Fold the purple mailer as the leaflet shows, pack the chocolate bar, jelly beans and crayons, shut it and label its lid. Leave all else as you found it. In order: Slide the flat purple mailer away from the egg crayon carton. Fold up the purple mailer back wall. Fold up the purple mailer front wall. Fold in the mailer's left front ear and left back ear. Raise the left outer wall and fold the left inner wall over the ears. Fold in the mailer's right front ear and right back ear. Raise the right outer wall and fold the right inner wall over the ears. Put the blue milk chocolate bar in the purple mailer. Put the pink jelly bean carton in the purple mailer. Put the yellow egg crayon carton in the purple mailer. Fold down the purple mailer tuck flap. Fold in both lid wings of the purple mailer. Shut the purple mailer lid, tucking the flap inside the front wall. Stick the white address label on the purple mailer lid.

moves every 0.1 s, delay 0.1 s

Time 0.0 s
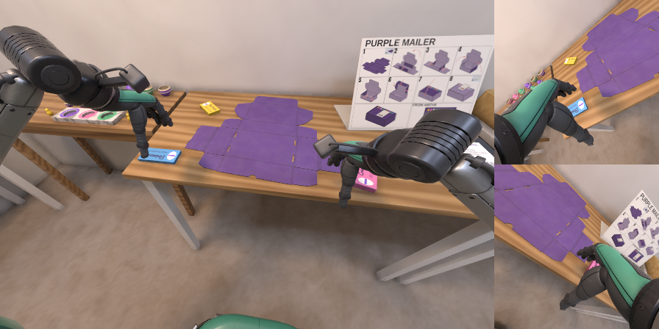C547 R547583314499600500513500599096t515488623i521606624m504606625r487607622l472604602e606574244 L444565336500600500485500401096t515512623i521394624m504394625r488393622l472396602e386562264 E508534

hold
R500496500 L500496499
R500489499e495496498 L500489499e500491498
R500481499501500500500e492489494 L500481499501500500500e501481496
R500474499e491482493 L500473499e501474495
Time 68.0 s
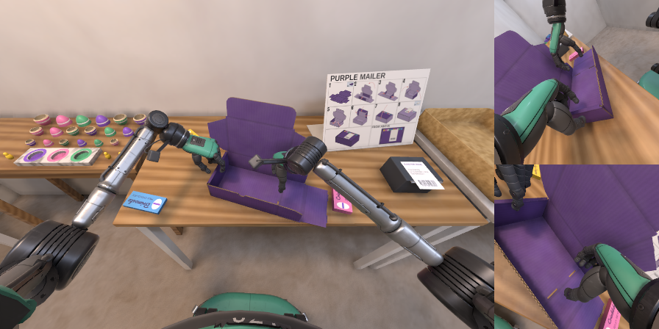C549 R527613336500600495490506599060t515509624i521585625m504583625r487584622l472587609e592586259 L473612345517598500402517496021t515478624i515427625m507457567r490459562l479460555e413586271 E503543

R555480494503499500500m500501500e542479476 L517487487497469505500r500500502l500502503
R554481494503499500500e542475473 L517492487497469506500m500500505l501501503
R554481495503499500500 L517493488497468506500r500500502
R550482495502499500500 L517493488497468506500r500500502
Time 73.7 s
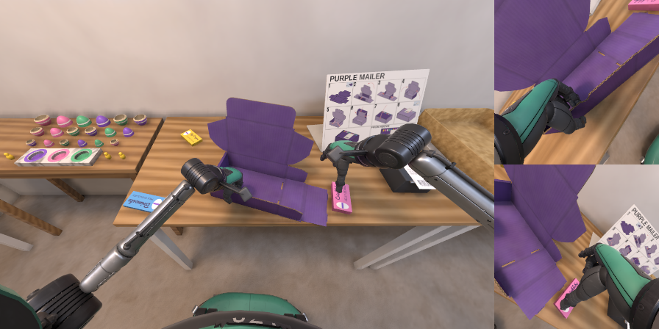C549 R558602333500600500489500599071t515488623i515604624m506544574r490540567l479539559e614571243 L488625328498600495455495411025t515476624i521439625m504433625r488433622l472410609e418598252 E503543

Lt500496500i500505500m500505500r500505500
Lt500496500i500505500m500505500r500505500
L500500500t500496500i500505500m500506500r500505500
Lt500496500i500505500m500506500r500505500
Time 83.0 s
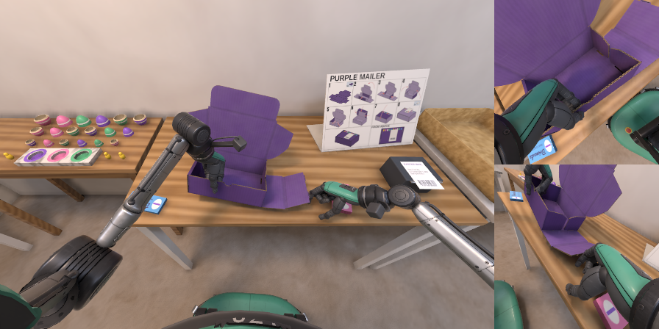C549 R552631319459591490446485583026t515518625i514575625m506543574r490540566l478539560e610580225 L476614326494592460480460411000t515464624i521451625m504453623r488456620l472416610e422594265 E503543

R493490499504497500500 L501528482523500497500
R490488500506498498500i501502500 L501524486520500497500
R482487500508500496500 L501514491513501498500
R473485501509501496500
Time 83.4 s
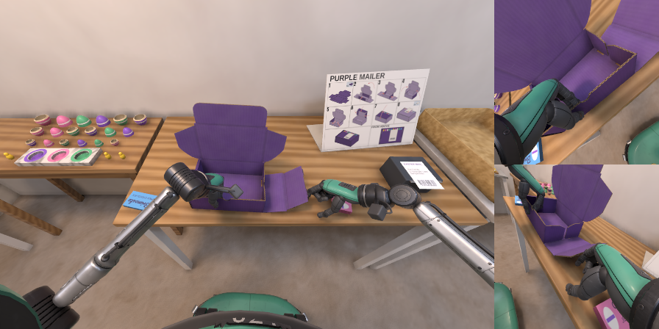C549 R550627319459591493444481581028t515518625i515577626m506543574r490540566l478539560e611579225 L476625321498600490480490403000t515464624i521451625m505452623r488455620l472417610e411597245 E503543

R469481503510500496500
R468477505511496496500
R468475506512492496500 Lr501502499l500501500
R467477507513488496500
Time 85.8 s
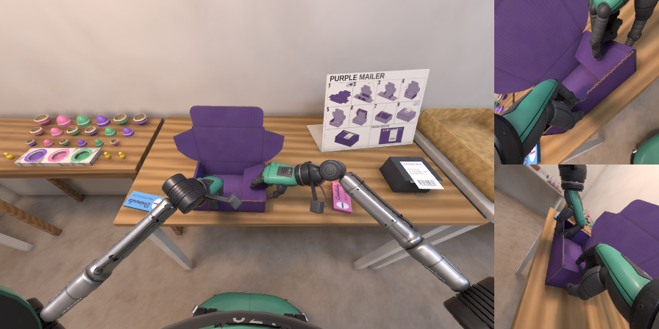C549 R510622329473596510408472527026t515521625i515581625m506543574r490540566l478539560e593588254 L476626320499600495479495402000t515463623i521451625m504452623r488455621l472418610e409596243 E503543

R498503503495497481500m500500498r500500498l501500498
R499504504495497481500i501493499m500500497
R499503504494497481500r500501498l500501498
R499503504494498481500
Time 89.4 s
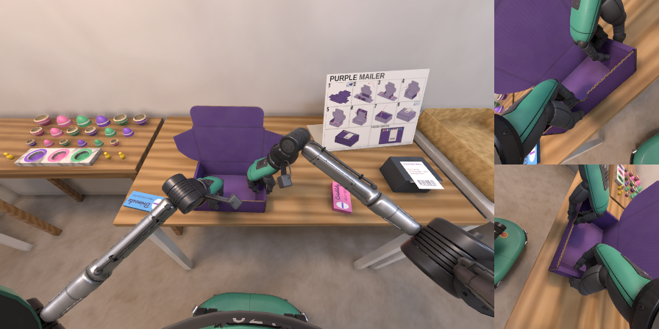C549 R510624331520598497404520520006t515534624i517564625m506545562r489543556l478542551e583582272 L476626320499600495479495402000t516463623i521451625m504452623r488455621l472418610e409596243 E503543

Rt504528488i504475489
Rt504528487i503474488m500500501
Rt504530486i504473488
R500500499500500503500t503531486r500499500
R502500500502500510500t504532485i503472488
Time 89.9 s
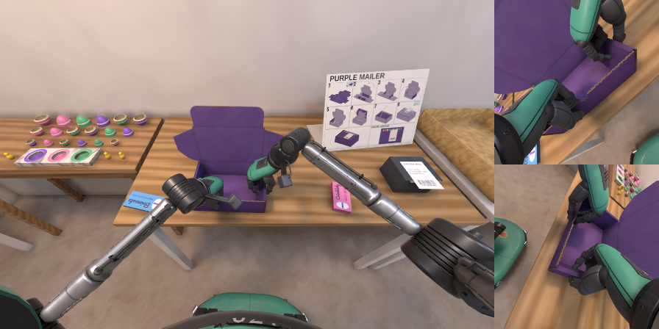C549 R510624330520598497404520520005t514534624i515563624m506545563r489543556l478542551e584582271 L476626320499600495479495402000t516463623i521451625m504452623r488455621l472418610e409596243 E503543

R503500500503500515500t506533484i506472487
R504500500504500517500
R503500499504500518500t506533483i505470485r500501500
R503500499504500518500
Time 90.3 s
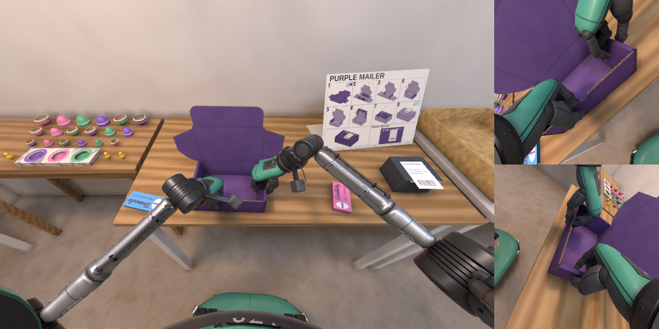C549 R511624330499600501402499521002t515537622i515562624m506545563r490542556l478542551e590585263 L476626320499600495479495402000t516463623i521451625m504452623r488455621l472418610e409596243 E503543

R501499500503500514500t506530485
R499499500
R498499500501500503500 L501504499
hold
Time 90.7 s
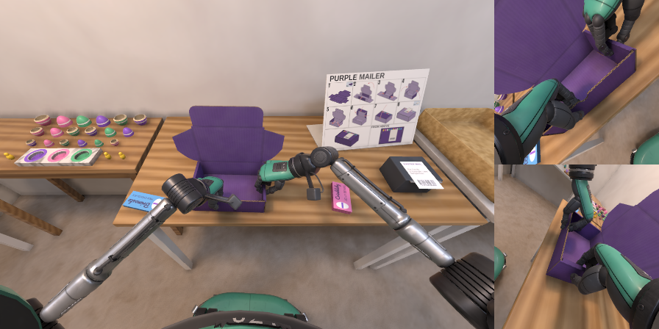C549 R512624331484599504404484520000t516541621i517559624m506545563r490543556l478542551e591587258 L476626320499600495479495402000t516463624i521451625m504453623r488455621l472418610e409596243 E503543

Lt503468484i497524486m501504498
R498500499501499508500t503520491i503480491m500500499
R501501499504499521500t503515493i502484493
R502505499505500522500t503512495i502487495
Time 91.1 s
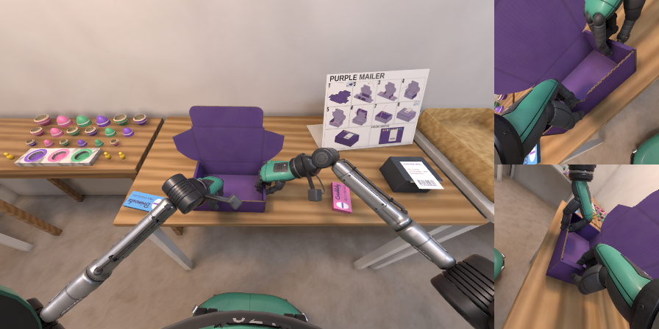C549 R512624330480598505404479520000t515541621i516559624m506545563r490543556l478542551e592587257 L476626320499600495479495402000t516464624i521451625m505453623r488455621l472418610e409596243 E503543

R501511499503501511500t503509497i502489496
R498512500500500501500t503506499i502490496
Rt502503500i502490497
Rt502503500
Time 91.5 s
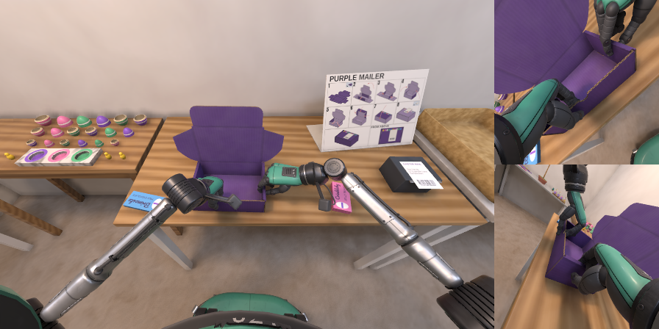C548 R512625331462592510410461519000t515542620i516561624m506545563r490543556l478542551e592590252 L476626321499600496479495402000t516463623i521451625m505452624r488455621l472418610e409596244 E503543

R498510499499500499500t501504499i501491497
Rt501504499i501492497
Rt501504499
R498510500498500495500i501493497
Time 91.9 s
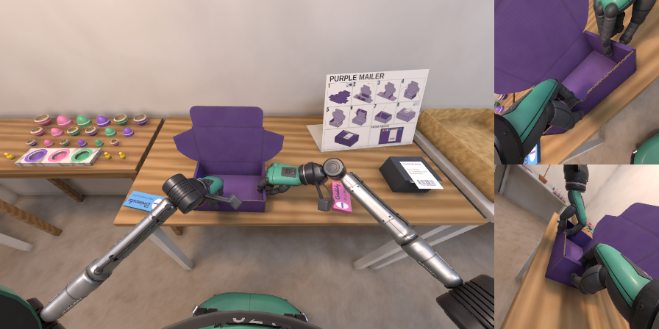C549 R512625331463592510410462519000t515540621i516561624m506545562r490543556l478542551e592590251 L476626321499600496479495402000t516463623i521451625m505452624r488455621l472418610e409596243 E503543

R497511500496500488500
R497512500495500482500t501503500i501493498m500500501
R497514500494500480500
R498515500494500483500t501504499i501492498
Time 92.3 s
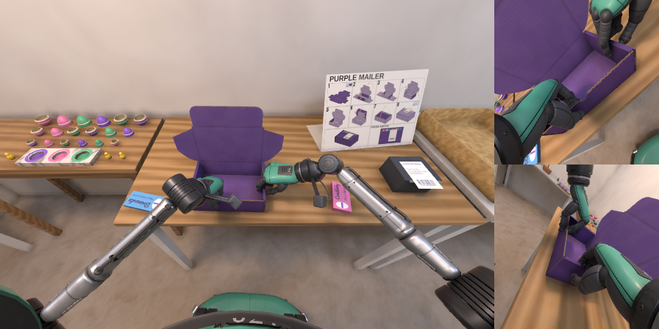C548 R512625331478597507405477520000t515540622i516561624m507545560r490543556l478542551e592587258 L476626321499600496479495402000t516463623i521451625m505452624r488455621l472418610e409596244 E503543

R500515499496500490500t501506499i501492498
R501515499i501492498
Rt501507498
hold
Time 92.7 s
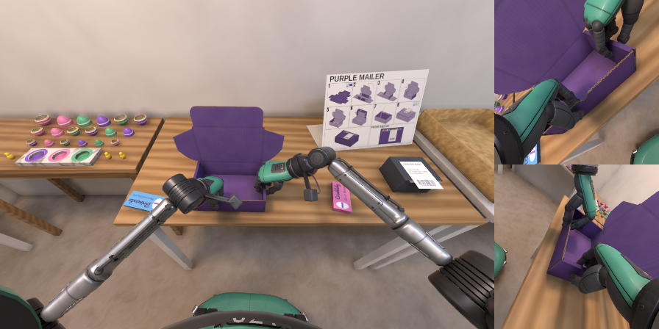C548 R512625331488599505403487521000t515539623i516559624m507545560r490543556l478542551e591586260 L476626321499600496479495402000t516463623i521451625m505452624r488455621l472418610e410596244 E503543

hold
E509501
E532501
E566501
E598501
E617502
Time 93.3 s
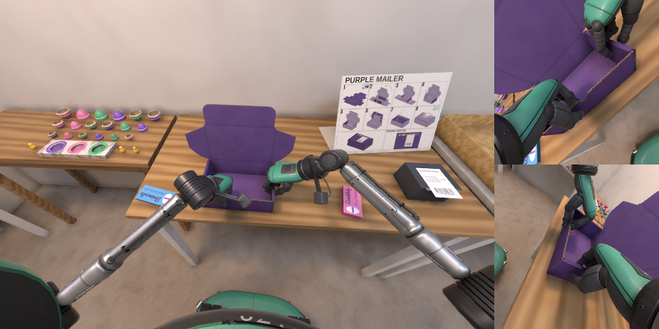C549 R522625330488599507406487530000t515539623i516559624m507545560r490543556l478542551e594586250 L485626323498600496469495405000t516463623i521451625m505452624r488455621l472418610e411596253 E509544

E616502
E596502
E562501
hold
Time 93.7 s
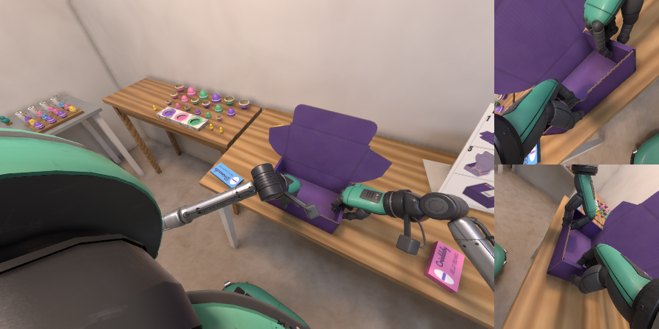C548 R568625306493599511432487572000t515539623i516559624m507545560r490543556l478542551e592587202 L532626318497600497427495432000t516463623i521451625m505452624r488455621l472418610e434597292 E538544

hold
hold
hold
hold
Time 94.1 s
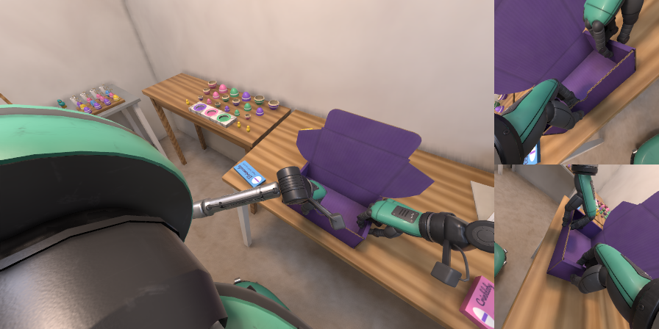C548 R573625301494599512437487577000t515539623i516559624m507545560r490543556l478542551e590587195 L539626315496600497422495437000t516463623i521451625m505452624r488455621l472418610e438597297 E542544

hold
R500506499498499501500t501505498i501494498m500500502 L501500499500499499500t502476490i498519490m500503498
R499499499499499502500t500502499i500498499m500500501 L501497500500498498500t501491497i499507497m500501499r500501500
R499498500500500502500t500499500i500501500 L501497501t500501500i500499500m500499500r500499500
Rt500499500m500500499 Lt500501500m500499500l500498500
R499499499t500499500i500502500 Lt500501500i500498500m500498500r500498500l500497500
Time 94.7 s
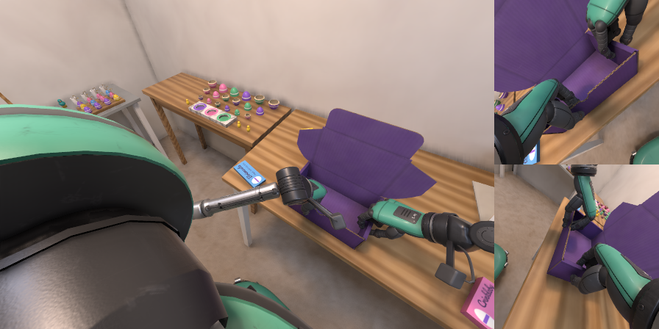C548 R572625300492599512437486577000t514537623i516560624m507545561r490543556l478542551e589586194 L538625315498600497424497436000t516466624i521450625m505451624r488454621l472418610e437597296 E542544

R499496500t501498500i500502500 L500495499501500500500t500501500i500498500m500497500r500497500l500497500
R499482501501502501500t501491501i500507501m500499503r500499502l500499501 L498475500501500499500t500504500i500490501m500492501r500492500l501497500
R499467501502504502500t501484501i500513501m500498508r500498503l501498503 L495454502502501498500t500511500i500486500m500487501r500486500l501493499
R499463500502505501500t500484501i499513501m500499508r500498507l501498506 L483451513503502499500t500515500i500486499m500482501r500475502l500489497
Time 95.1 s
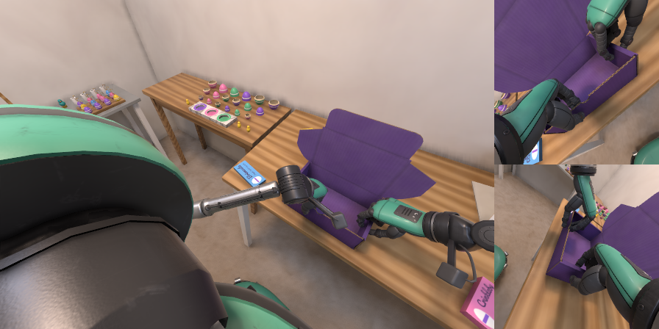C548 R572622300491599512438485577005t515534623i516563624m507545561r490543556l478542551e590586194 L538621315499600498424498436005t515467624i521446625m505448624r488450621l472414610e438596296 E542544

R499470500501504501500i499508500m500500506r500500504l500499504 L470462526502503500500t500517500i500482500m499480501r499476500l499488495
R498483501t500494500m500500506r500499503l500499502 L460477536501503501500t500518500i500480500m499480501r500483500l500489495
Ri500501500m500500506r500500502l500500502 L456487540500503501500t500518500i500479500m499483500r500485500l499491495
L453496541t500519500i500481500m500481500r500483500
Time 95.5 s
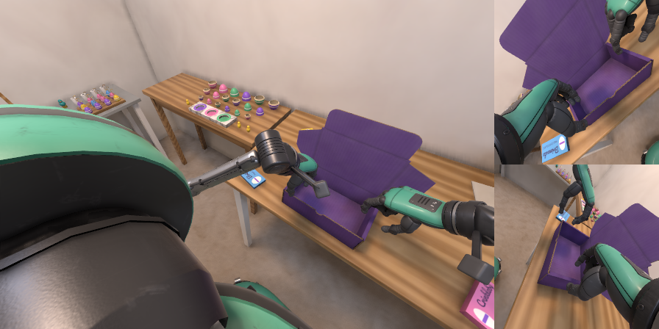C548 R572610301491598515443483580026t515519624i515575625m507543570r490541562l478540556e592584194 L527605324500600501421500438046t515486624i521424626m504424625r487424622l472403606e430590302 E542544

Rr500500502 L453502541500501501500t500512500i500487500m500486500r500484500
Rr500500502l501500502 L454510541t500505500l500497498
L457517542499500500500t500499500r500495499e476491480
Rr500499501 L462523545500500498500
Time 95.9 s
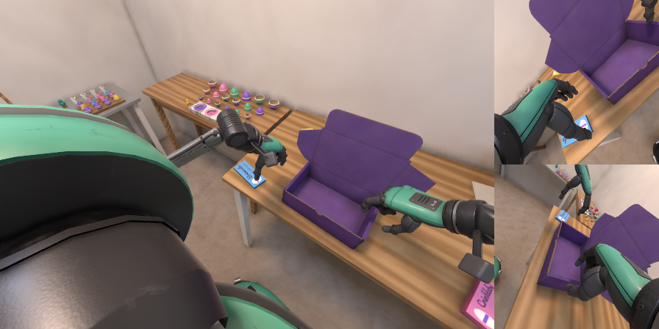C548 R571609301490598515443482580027t515518624i515576625m507543574r490541564l478540558e592584194 L508606341499600501420499440083t515503624i521405626m504406626r488406622l472399604e413581299 E542544

Rr500499501 L468526544501499497500
L479530531
L490531516
L497521506
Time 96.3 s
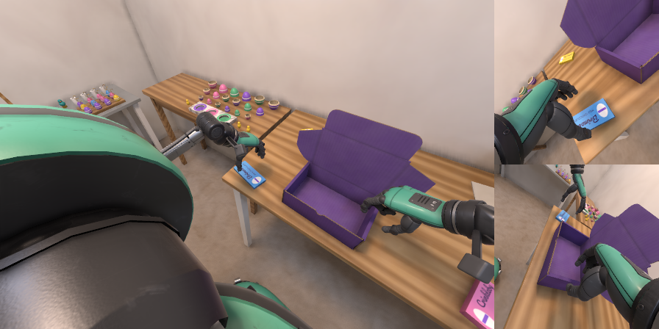C548 R572610301490598515443483580027t515517624i515576625m507543574r490540566l479539559e592584194 L495616358502600500420502440081t515502624i521405625m504405625r488404621l473399604e409580293 E542544

hold
hold
hold
hold
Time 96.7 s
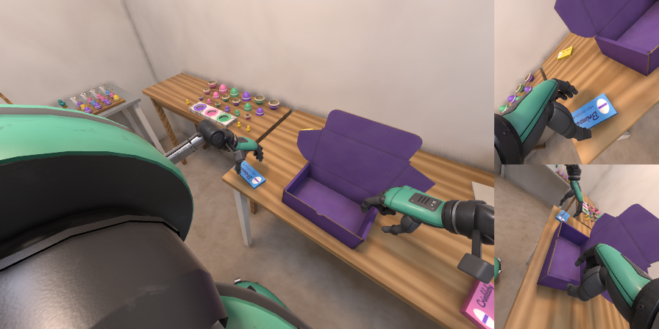C548 R572610301490598515443483580027t515517624i515576625m507543574r490540566l479539559e592584194 L495622359501600501420502439081t515502624i521405625m504405625r488404621l473399604e409581292 E542544

Ll499498499
L500505499l499499499
L499513500l499500500
L498520500l500501500
L498522500l499500500
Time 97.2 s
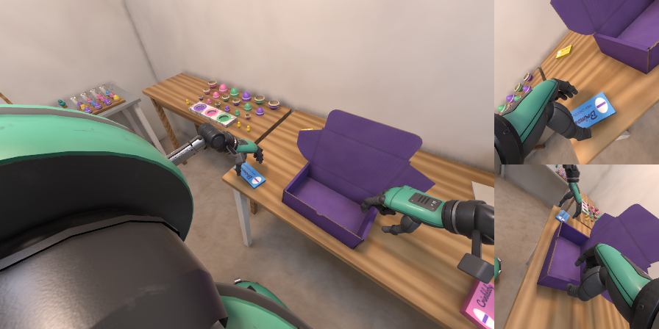C548 R572610301490598515443483580027t515517624i515576625m507543574r490540566l479539559e592584194 L494625359501600501420502439081t515502624i521405625m504405625r488404621l473401605e409582292 E542544

L499522500l500501500
L500522500l499500500
L500517500l500501500
L500509500l499499500
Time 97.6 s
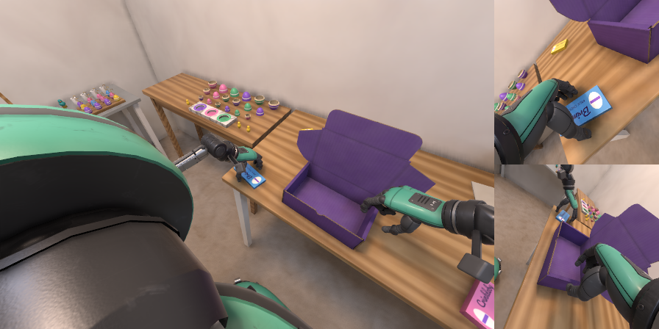C548 R572610301490598515443483580027t515517624i515576625m507543574r490540566l479539559e592584194 L494634360502600501420502439082t515503624i521405625m504406625r488404621l473405607e411584290 E542544

hold
R500500501500501500500 Lm500498500
Ll500498499
Lt500498501
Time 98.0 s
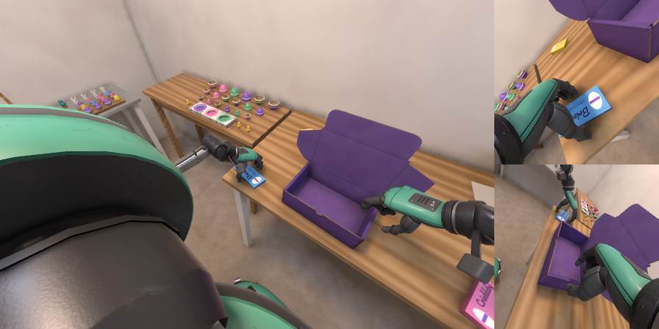C548 R572610301490598515443482580027t515517624i515576625m507543574r490540566l479539559e592584194 L494634360501600501420502439082t515503624i521405625m504406625r488404621l472405607e411584290 E542544

L499504499t500493500i500505500m500505500r500506500l500505502
L499500499t500494500l500505502
L499498499r500506500l500505502
Lt500494500i500505500m500505500r500506500l500505501
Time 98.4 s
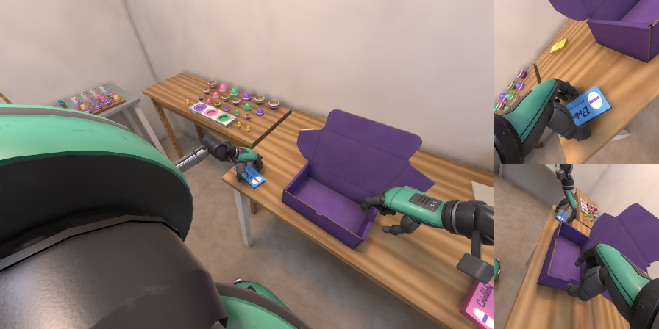C548 R572610301490598515443482581027t515517624i515576625m507543574r490540566l479539559e592584194 L494634359501600501420501439073t515498624i521409625m504410625r488410621l472410609e410584290 E542544

Lt500494500i500505500m500505500r500506500
Lt500494500i500505500m500505500r500505500l500503500
Lt500494500i500505500m500505500r500505500l500503499
Lt500495500i500505500m500505500r500505500l500504500
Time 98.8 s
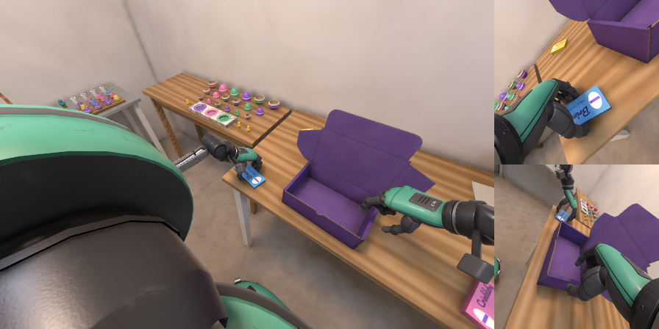C548 R572610301490598515443482581027t515517624i515576625m507543574r490540566l479539559e592584194 L494634359501600501420502439061t515492624i521415625m504416625r488416621l473415609e410584290 E542544

Lt500495500i500505500m500505500r500505500l500504500
Lt500495500i500505500m500505500r500505500l500505500
Lt500500501i500501500m500499500r500500501
Lt500493500i500502500m500501500r500501500
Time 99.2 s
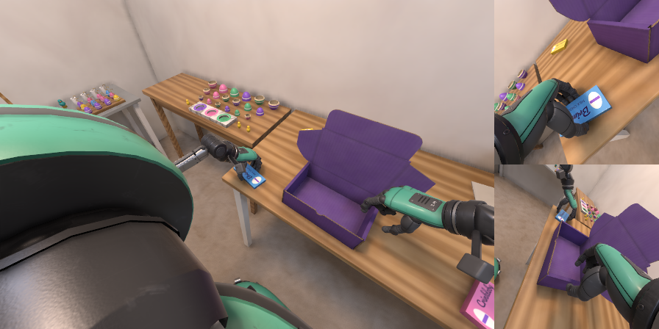C548 R572610301490598515443482581027t515517624i515576625m507543574r490540566l479539559e592584194 L494634359501600501420502439056t515490625i521419626m504419625r488420622l473422609e410584290 E542544

Lt500486499i500505500m500501500
Lt501482498i500507499m500504499r500502499
R500500500 Li500508499
Lt500483498i500510499m500506499r500503500l500501500
hold
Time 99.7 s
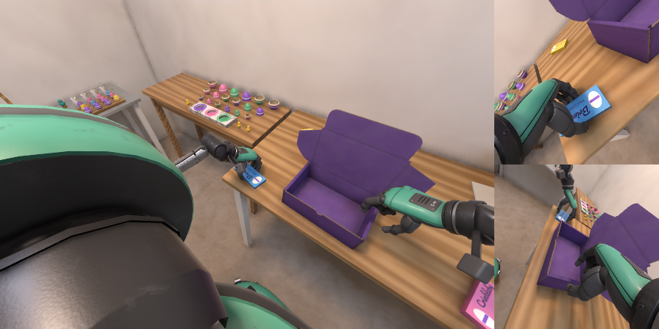C548 R572610301490598515443482581027t515517624i515576625m507543574r490540566l479539559e592584194 L494634359501600501420502439053t516488624i521419625m504419625r487420621l473422609e410584290 E542544

hold
R523489490499513499500 L500493500l500501500
R546477480497526499500 L500483500
R558471474496533499500 L499464500
R557472474495533499500 L499448498500499500500
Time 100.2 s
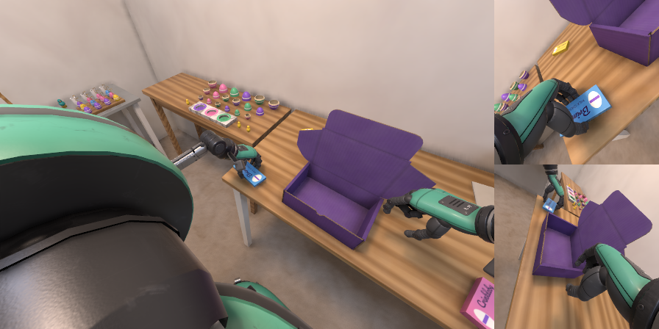C548 R584604296495599514464485592027t515517624i515576625m507544574r490540566l479539559e594582188 L494629359501600501420502439053t516488624i521420625m504420625r487420622l472423609e410583290 E542544

R550475478496529498500 L498441491500498500500
R540480483497524498500 L500446484500496500500
R524489490498514499500 L517461476500496500500
L537477471499496500500
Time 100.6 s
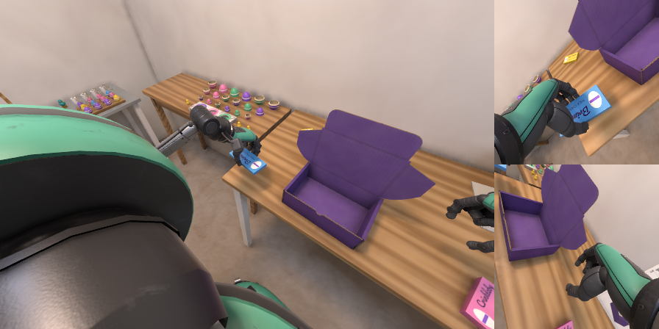C548 R604594287501600510502490599027t515517624i515576625m507544574r490540566l479539559e599574178 L496606354502600502423502436053t516488625i521420625m504420625r487420622l472423609e408579293 E542544

L550489470499496500500
R500500501 L554494472500496500500e533510530
L554496472500497500500e543517526
L554496472500497500500e551521520
